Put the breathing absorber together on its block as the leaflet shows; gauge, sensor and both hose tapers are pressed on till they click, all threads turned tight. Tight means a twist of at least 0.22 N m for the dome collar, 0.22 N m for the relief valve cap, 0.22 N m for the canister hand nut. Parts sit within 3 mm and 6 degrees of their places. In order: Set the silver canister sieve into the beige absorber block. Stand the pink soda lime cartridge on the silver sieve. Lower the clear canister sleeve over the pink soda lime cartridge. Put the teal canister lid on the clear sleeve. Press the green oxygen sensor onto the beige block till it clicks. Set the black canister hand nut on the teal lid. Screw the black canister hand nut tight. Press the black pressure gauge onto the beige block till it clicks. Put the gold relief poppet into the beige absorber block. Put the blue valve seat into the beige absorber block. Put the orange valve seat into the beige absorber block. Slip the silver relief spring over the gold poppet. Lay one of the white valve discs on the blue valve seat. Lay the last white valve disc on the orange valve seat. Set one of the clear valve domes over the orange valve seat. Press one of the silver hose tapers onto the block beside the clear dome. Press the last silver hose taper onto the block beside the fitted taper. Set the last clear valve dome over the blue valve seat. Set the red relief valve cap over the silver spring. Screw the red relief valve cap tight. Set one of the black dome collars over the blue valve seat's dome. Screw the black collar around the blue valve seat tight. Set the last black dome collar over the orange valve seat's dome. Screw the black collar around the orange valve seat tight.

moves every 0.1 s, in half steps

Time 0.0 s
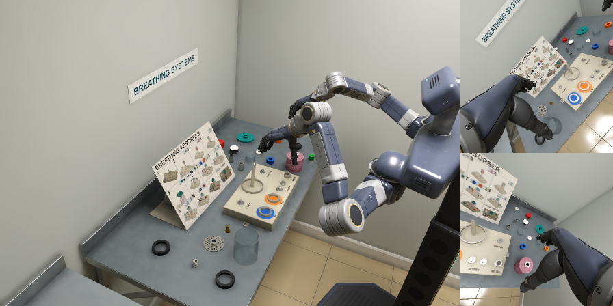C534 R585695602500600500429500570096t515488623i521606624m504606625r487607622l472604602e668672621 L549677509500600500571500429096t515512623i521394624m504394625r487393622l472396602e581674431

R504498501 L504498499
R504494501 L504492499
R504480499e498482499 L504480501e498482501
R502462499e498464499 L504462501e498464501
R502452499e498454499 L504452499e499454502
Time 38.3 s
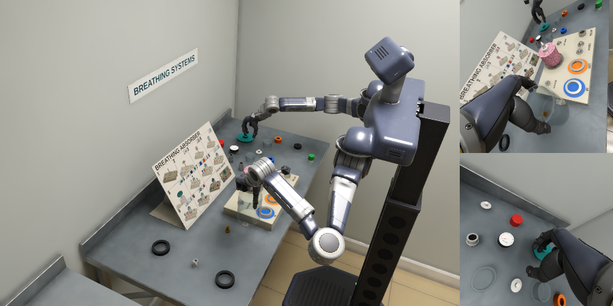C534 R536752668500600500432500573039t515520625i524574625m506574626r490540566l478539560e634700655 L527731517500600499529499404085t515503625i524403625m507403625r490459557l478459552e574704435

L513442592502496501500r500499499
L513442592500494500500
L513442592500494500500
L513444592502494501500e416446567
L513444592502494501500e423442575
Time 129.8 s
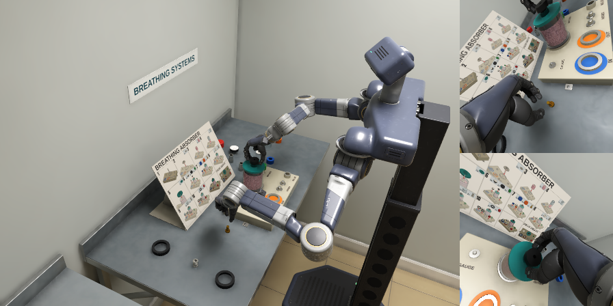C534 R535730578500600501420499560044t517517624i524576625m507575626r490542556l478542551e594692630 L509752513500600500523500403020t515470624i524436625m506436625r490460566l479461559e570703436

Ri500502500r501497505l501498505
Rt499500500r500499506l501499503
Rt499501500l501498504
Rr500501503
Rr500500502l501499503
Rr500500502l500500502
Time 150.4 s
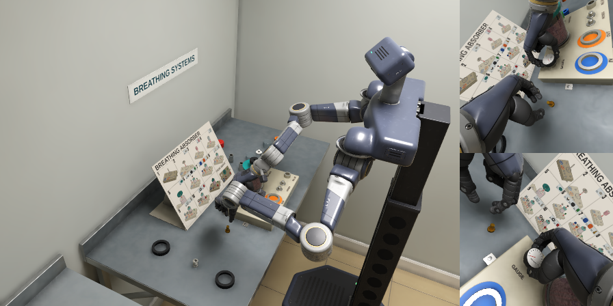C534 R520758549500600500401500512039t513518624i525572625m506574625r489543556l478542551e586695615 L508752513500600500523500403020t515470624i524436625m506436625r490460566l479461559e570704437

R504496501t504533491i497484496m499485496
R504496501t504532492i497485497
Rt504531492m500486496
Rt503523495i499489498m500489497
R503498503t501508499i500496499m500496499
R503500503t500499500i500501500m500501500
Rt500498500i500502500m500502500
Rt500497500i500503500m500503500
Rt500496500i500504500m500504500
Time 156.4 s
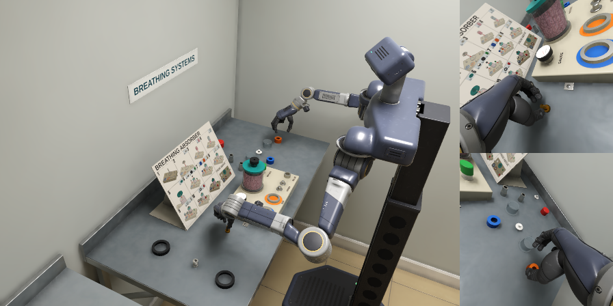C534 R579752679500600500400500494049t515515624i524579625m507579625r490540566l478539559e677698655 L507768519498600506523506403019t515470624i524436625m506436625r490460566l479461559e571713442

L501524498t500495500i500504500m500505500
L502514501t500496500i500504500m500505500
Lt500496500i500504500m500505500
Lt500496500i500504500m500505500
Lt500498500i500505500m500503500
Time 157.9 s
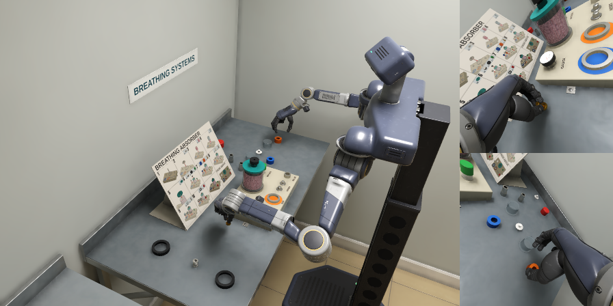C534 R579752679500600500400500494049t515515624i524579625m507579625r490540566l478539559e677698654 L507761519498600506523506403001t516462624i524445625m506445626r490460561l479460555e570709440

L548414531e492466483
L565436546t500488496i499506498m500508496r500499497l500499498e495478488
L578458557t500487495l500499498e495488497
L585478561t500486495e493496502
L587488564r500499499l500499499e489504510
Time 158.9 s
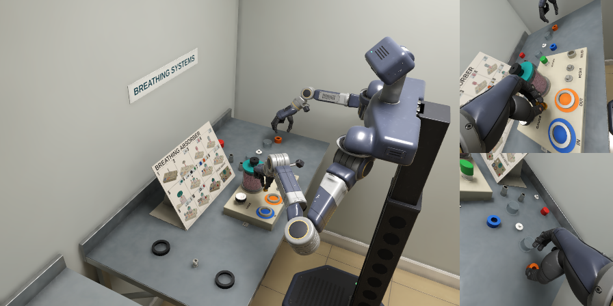C534 R579752679500600500400500494049t515515624i524579625m507579625r490540566l478539559e677698655 L546742550498600505523506403000t516461624i524446625m505446625r490458556l478458551e560708447

L572494581e448530590
L567494585e448528604
L562494588e451524616
L557496591e458516621
L555498593e470510622
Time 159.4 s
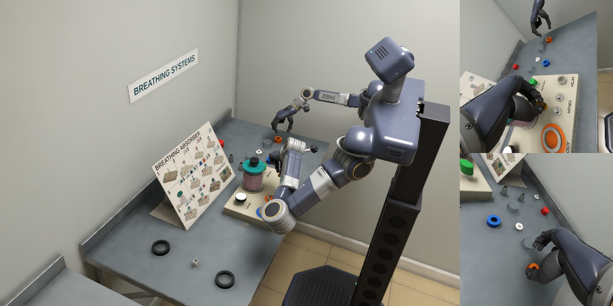C534 R579752679500600500400500494049t515515624i524579625m507579625r490540566l478539559e677698655 L565741576498600505523505403000t516461624i524446625m505446625r490458556l478458551e546715477

L553506592e484508618
L552518588e497508607
L542536569e510514575
L529550547t498487495m500508495r500499499e516520541
L515550522e515520512
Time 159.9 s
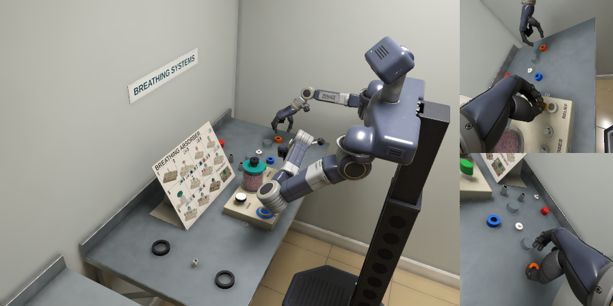C534 R580752679500600500400500494049t515515624i524579625m507579625r490540566l478539559e677698654 L576749597498600505523505403000t516461624i524446625m505446625r490458556l478458551e546718501

L505538505
L501520498
Lt501486495i499506498m500507497
L501500498502500501500
hold
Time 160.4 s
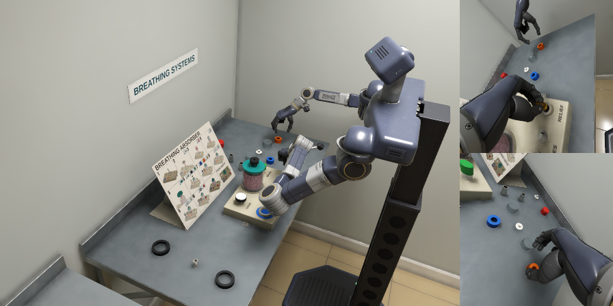C534 R580752679500600500400500494049t515515624i524579625m507579625r490540566l478539559e677698654 L577754598498600506523506403000t516461624i524445625m505446625r490457556l478458551e548720501

hold
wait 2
L501498496
L499498496
hold
L501498496
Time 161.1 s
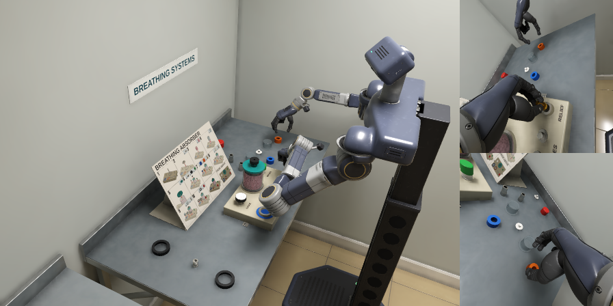C534 R580752679500600500400500494049t515515624i524579625m507579625r490540566l478539559e677698654 L577754598498600506523506403000t516460624i524445625m505447625r490457556l478458551e548720500

hold
hold
L502502492506500502500
L505502489511500505500
L504502491511500505500
L503504495
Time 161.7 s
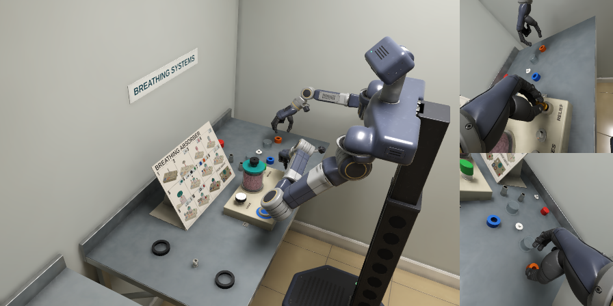C534 R580752679500600500400500494049t515515624i524579625m507579625r490540566l478539559e677698654 L577754597496599511523512403000t516460624i524445625m505447625r490457556l478458551e550722496

L501508498
L501510498
L501510498
L501512496
L501512496
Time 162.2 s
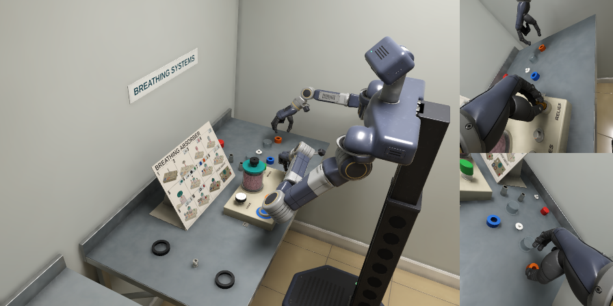C534 R580752679500600500400500494049t515515624i524579625m507579625r490540566l478539559e677698654 L577757597496599512523513404000t516460624i524445625m505447625r490457556l478458551e551724495

L501512496
L501510498
L501508498
hold
hold
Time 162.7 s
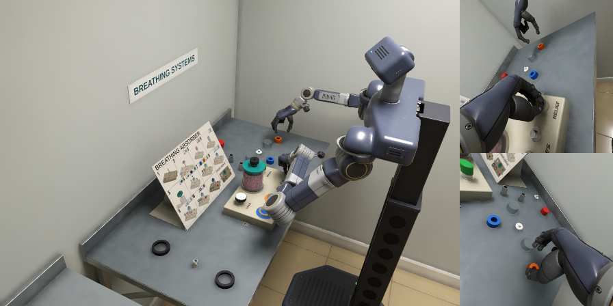C534 R580752679500600500400500494049t515515624i524579625m507579625r490540566l478539559e677698654 L577760597496599512523513404000t516460624i524445625m505447625r490457556l478458551e552725494

hold
L501500498t500492497i498503498m500503498r500501502l500501501
Lt500502500i500497500m501496500r500502507l501501503
Lt499508500i500493500m501491500r500502506l501502507
Lt499510501i500493500m501491500l500501504
Lt499510501i499495500m501492500r500500502
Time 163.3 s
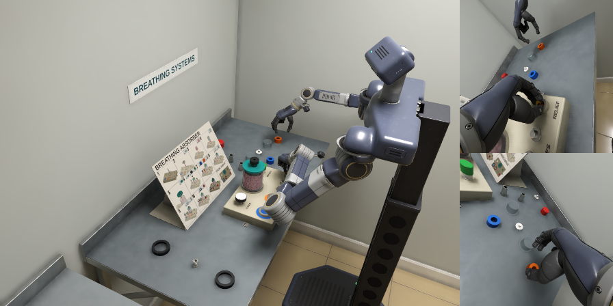C534 R580752679500600500400500494049t515515624i524579625m507579625r490540566l478539559e677698654 L577760597496599512523513404011t515465624i524439625m506439625r490459562l479460556e552725494

Lt499507501i499498500m500497500r500500502l500500502
Lt500501500m500500501r500500502
Lr500500502
Lm500501500r500500502l500500501
Lt500499500
hold
Ll501501501
L501496496
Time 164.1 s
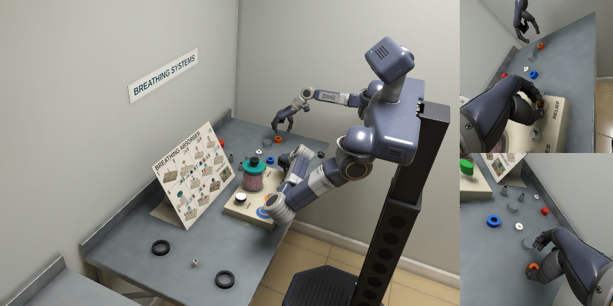C534 R580752679500600500400500494049t515515624i524579625m507579625r490540566l478539559e677698654 L577760597496599512523513404018t515469624i523437625m506437625r490459566l478460559e552725494

L501482496
L499470504e485484517
L490474532496496499500e482478547
L477488564494492498500t500505500i500496500m500495500e485476575
L471508588495490497500t500513500i500487500m500487500e494476587
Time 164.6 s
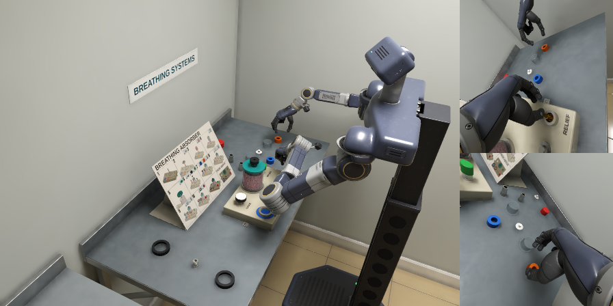C534 R580752679500600500400500494049t515515624i524579625m507579625r490540566l478539559e677698654 L574756606496600509527510404022t515472624i523435625m506434625r490460566l479461560e549721504

L468522599495490497500t500515500i500485500m500485500
L466528601493490496500
L466532599492488498500
L467532595494488498500
L469528587496490499500
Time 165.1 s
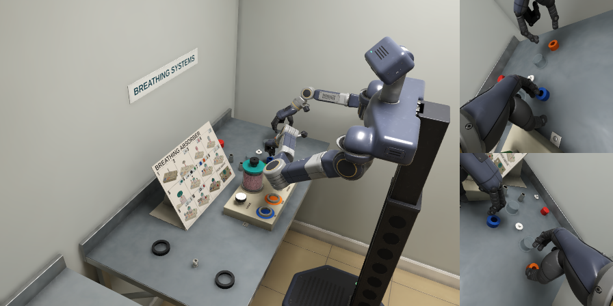C534 R580752679500600500400500494049t515515624i524579625m507579625r490540566l478539559e678698655 L566763631499600501536502407049t515485624i523421625m506421625r490460566l479461560e553713529

L475520566498492499500
L483514543500494500500
L491508518500496500500
hold
hold
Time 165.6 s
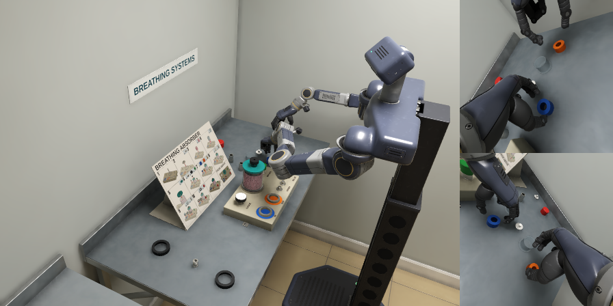C534 R580752679500600500400500494049t515515624i524579625m507579625r490540566l478539559e678698655 L562767642500600499540500408049t515485624i523421625m506421625r490460566l479461560e559709540

hold
L499512498e501498502
L499524498t500494500i500504500m500504500e503500503
L501526496i500505500m500505500
L503524497t500494500m500505500
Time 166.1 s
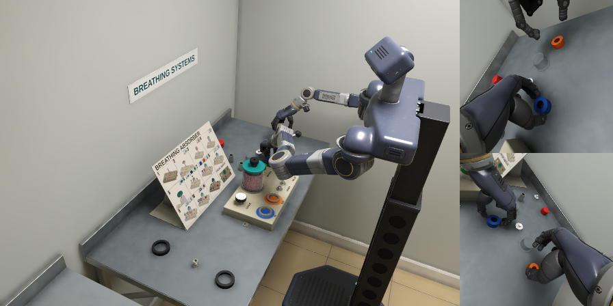C534 R580752679500600500400500494049t515515624i524579625m507579625r490540566l478539559e678698654 L562772642500600500540500408040t515480624i523425625m506425625r490460566l479461560e559710540

L501514496t500496500i500505500m500505500
Lt500496500i500505500m500505500
Lt501500500m500505500
L501498498t500495499i500501499m500501499
Lt501485497i500505499m500505498r500500498l500499498
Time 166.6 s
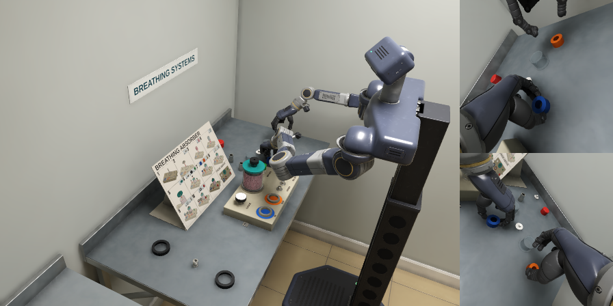C534 R580752679500600500400500494049t515515624i524579625m507579625r490540566l478539559e678698654 L562773642500600500540500408035t515479625i523429625m506429625r490460566l479461560e560711540

Lt502475493i499509498m500509497r500500497l501500497
Lt502475493i499512498m500511497l501500497
Lt502476493i498514497m499513496r500500497l501500497
L501496496r500500497
L501482496500502500500t501483496i499510498m500509498l500500498
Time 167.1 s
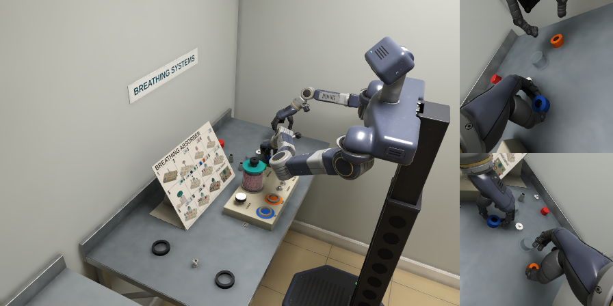C534 R580752679500600500400500494049t515515624i524579625m507579625r490540566l478539559e678698654 L562773642500600500540500408032t515476624i523428625m506430625r490460561l479461555e560711540

L501462496m500508498r500500497l500500498
L502436494500506500500l500500498
L504416486500510500500m500508497r500499497l500499498
L508412463500512500500e462478472
L514418438500512500500t502481495i498510498m500509497l500499499e456486454
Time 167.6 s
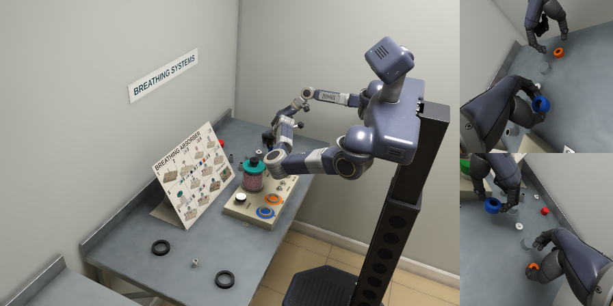C534 R580752679500600500400500494049t515515624i524579625m507579625r490540566l478539559e678698654 L562756638499600500534500406032t515476624i524428625m506429625r490459558l479460552e553707536

L520442414500512500500t502479494i498512497m500510497r500499499l500499499e459504436
L522468398501512498500t503476493i498513497m500511496e466518425
L524490391499512498500t503475493m500512496l500499499
L525502389498514499500r499499499
L522506390498514499500
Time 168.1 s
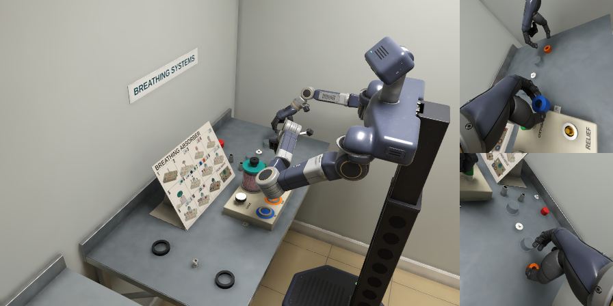C534 R579752679500600500400500494049t515515624i524579625m507579625r490540566l478539559e678698654 L568748609499600501521501402032t515476624i524429625m506430625r490458556l478458551e545712514

L518506389498512499500e494524403
L513506388498512499500e500518397
L505508386498514499500e508516388
L496508387499514498500e516510382
L488506387499512498500e521500377
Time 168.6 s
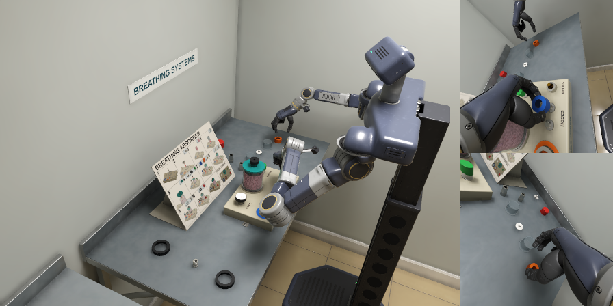C534 R580752679500600500400500494049t515515624i524579625m507579625r490540566l478539559e678698654 L569749580500600501510501400032t515476624i524429625m506430625r490458556l478458551e547717484

L479506391498512499500e528486375
L467508394498514499500e534472377
L454508399498514499500e537460381
L445508403498512499500
L440508406498512499500
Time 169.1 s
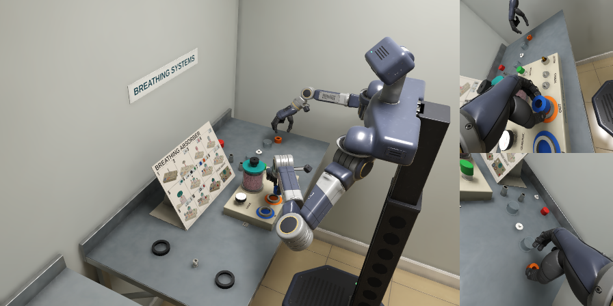C534 R580752679500600500400500494049t515515624i524579625m507579625r490540566l478539559e677698654 L558751552499600500498500400032t515476624i524429625m506430625r490458556l478458551e557710452

L439508410501512498500t501482496i499510498m500508498r500499499
L444512419500512500500t501483496
L453518434500510500500
L470524457500508500500
L485526478
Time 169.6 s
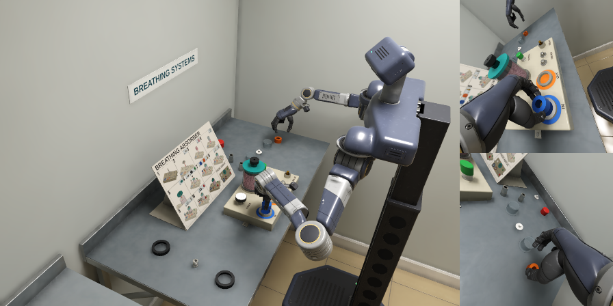C534 R579752679500600500400500494049t515515624i524579625m507579625r490540566l478539559e677698655 L546756535500600501489501401032t515476624i524429625m506430625r490457556l478458551e568704438

L496516493
L501506498
hold
hold
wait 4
L502498501
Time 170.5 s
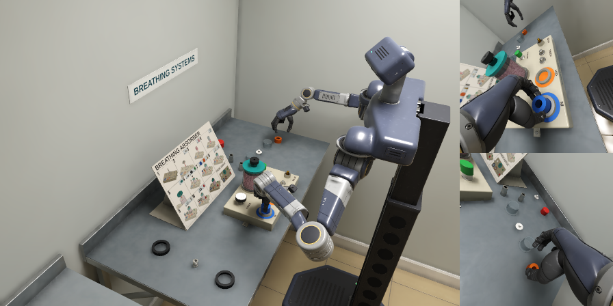C534 R579752679500600500400500494049t515515624i524579625m507579625r490540566l478539559e677698655 L545757535500600500489500401032t515476624i524429625m506430625r490457556l478458551e569705438

hold
hold
hold
L502504499
L502508499
L501510498
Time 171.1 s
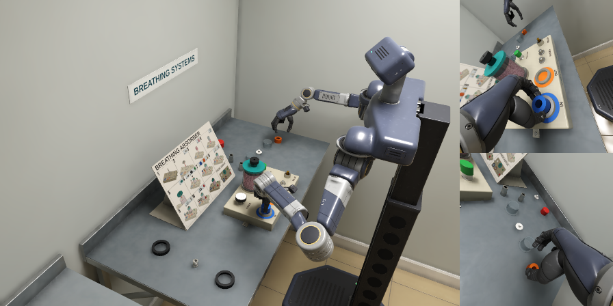C534 R579752679500600500400500494049t515515624i524579625m507579625r490540566l478539559e677698655 L545758535500600500489500401032t515476624i524429625m506430625r490457556l478458551e569705438

L500508500
L500506500
L501506498
hold
hold
hold
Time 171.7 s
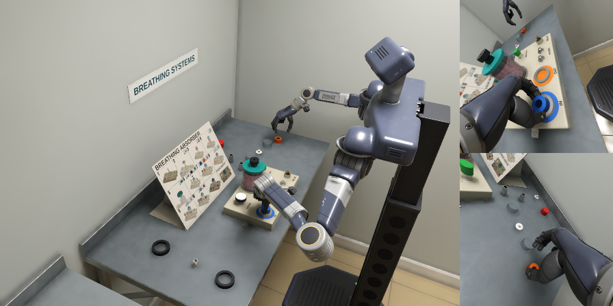C534 R579752679500600500400500494049t515515624i524579625m507579625r490540566l478539559e677698655 L545760535500600500489500401032t515476624i524429625m506430625r490457556l478458551e569706438

L502504499
L502508499
L502508499
L501506498t501487497i499507499m500506498
Lt500495499i500502499m500502499
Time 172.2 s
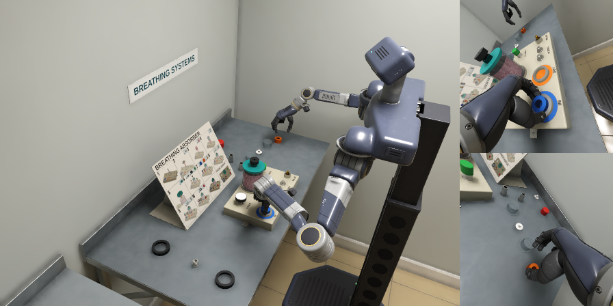C534 R580752679500600500400500494049t515515624i524579625m507579625r490540566l478539559e677698655 L545762535500600500489500401033t515477624i524429625m507430625r490457556l478458551e570707439

Lt500501500i500499500m500499500
Lt500502500i500498500m500498500
Lt500503500i500496500m500497500
Lt500504500i500495500m500495500
Lt500505500i500493500m500494500r500502504l500502504
Lm500494500l500501503
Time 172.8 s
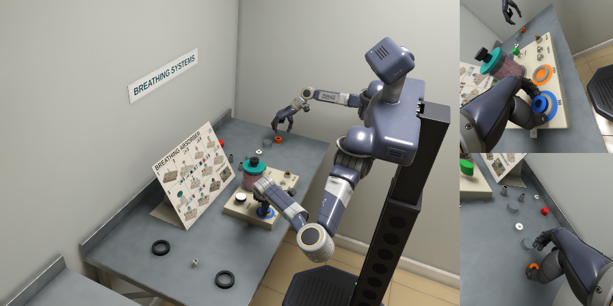C534 R579752679500600500400500494049t515515624i524579625m507579625r490540566l478539559e677698655 L545762535500600500489500401041t515481624i524424625m506426625r490457556l478458551e570707439

L502500501t500502500i500499500m500494501r500502507l501502506
Li500502500r500500504l501500503
Lm500499500r500500502l500500503
Lm500502500r500500502l500500502
Lr500500502
Lm500502500r500500502
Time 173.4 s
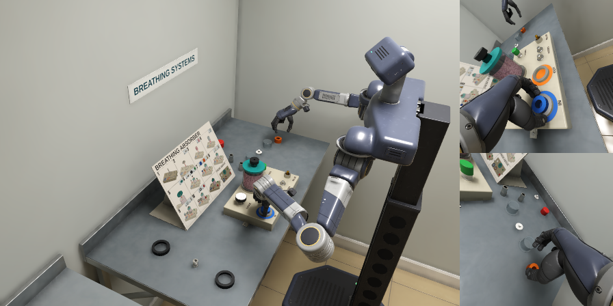C534 R579752679500600500400500494049t515515624i524579625m507579625r490540566l478539559e677698655 L545762536500600500489500401047t515484624i524423625m506422625r490459564l478460558e569707439

Lr500500502l501500501
R500502500 L502496499
R499514512 L502482499e490486499
R497528526 L496468493t500496500i500504500m500504500l500501501
R495546544 L474464475500490500500t500495500i500505500m500505500
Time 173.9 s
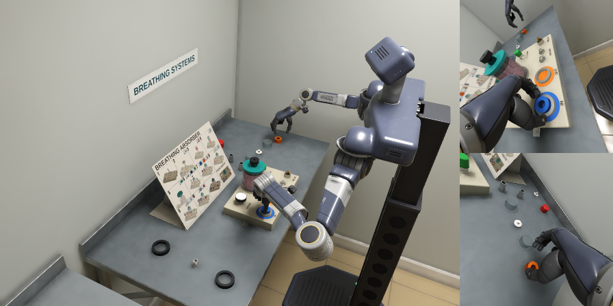C534 R579755682500600500400500494049t515515624i524579625m507579625r490540566l478539559e675700655 L545758535500600500489500401045t515484625i524424625m506423625r490459566l479461559e568705438

R494558554 L447468451500476500500t500495500m500505500
R496552547 L430480434500468500500t500495500i500505500m500505500
R498536531 L423488429500464500500t500496500m500504500e528486478
R500516515 L420492426500464500500i499501500m500502500e523486483
L418494425500464500500t501489497i499505499m500506498r500500498l501499498e518490488
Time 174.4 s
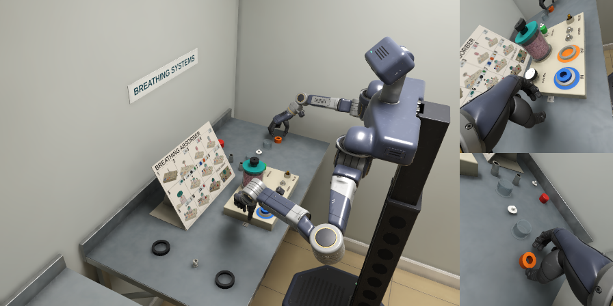C534 R578767693500600500400500494049t515515624i524579625m507579625r490540566l478539559e667705655 L524753517500600500521500402031t515476624i524430625m506431625r490459566l478461560e576701432

L420496428500464500500t500496499i500502500m500502499r500501500l501500500e510494492
L422496428500464500500t501490498i500505499m500505499r500500498l500499498e505494495
L423496430499466502500t499505501i500498500m500497501r500500501l500500501e501494498
L428496434499468502500r500500501e494490498
L445496449500476500500i500497501m500497501e492494500
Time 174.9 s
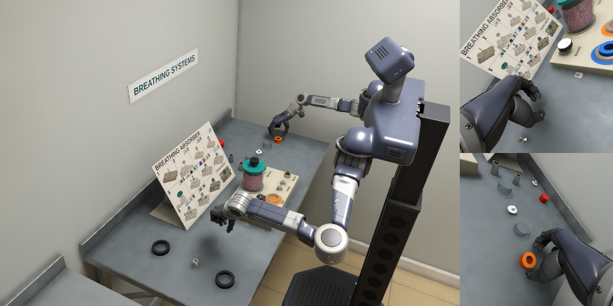C534 R578767692500600500400500494049t515515624i524579625m507579625r490540566l478539559e667705655 L503752498500600501551500414027t515474624i523432625m506431625r490460566l479461559e578699430

L465496468500484500500
L483498485498492501500
hold
hold
hold
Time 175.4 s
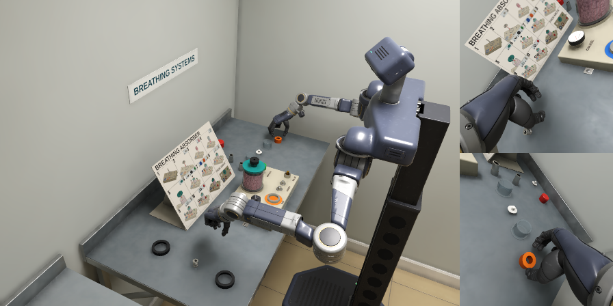C534 R578767692500600500400500494049t515515624i524579625m507579625r490540566l478539559e667705655 L500752495500600500555500416029t515475624i523431625m506431625r490460566l479461560e577698430

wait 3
R502498501
L502498499
hold
hold
R502510499
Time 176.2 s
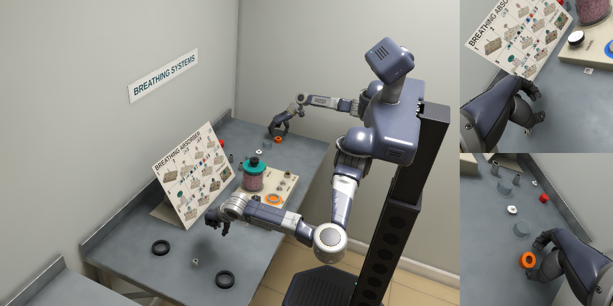C534 R578767693500600500400500494049t515515624i524579625m507579625r490540566l478539559e667705655 L500752495500600500555500416029t515475624i523431625m506431625r490460566l479461560e577698430

R503522497t500504500i500496500m500496500e494504498
R501528496t500505500i500495500m500495500
R502524501i500495500
R502516501t500504500i500495500m500495500
Rt500503500i500494500m500495500
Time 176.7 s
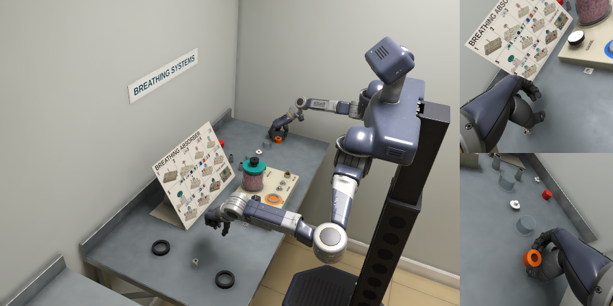C534 R578773692500600500400500494037t515521624i524572626m506572625r490540566l478539559e666707654 L500752495500600500555500416029t515475624i523431625m506431625r490460566l479461560e577698430

Rt500503500i500495500m500495500
Rt500499500i500494500m500501500
R502498499t500505499i500497499m500498499
Rt501516497i499494498m500494498r500500498l500500498
Rt502524494i498491497m499489497r500500497l501500497
